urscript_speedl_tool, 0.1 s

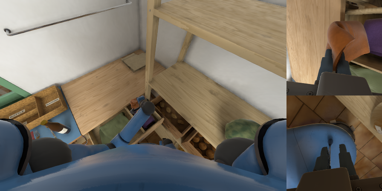R 194 1080 110, 0 100 10, 100 0 0, 21. L -35 671 375, -29 72 62, 31 69 -66, 11. Base. Head 0 58. Camera 1592, 0 85 53, 100 0 0

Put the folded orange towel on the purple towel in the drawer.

speedl(in_tool([0.000, 0.000, 0.000, 0.00, 0.00, 0.00]), a=5) # right
rq_move(198) # right
speedl(in_tool([-0.008, 0.042, 0.073, -0.07, 0.00, 0.01]), a=5) # left
rq_move(240) # left
set_base([0.000, 0.000, 0.00])
set_head([0.00, 0.00])
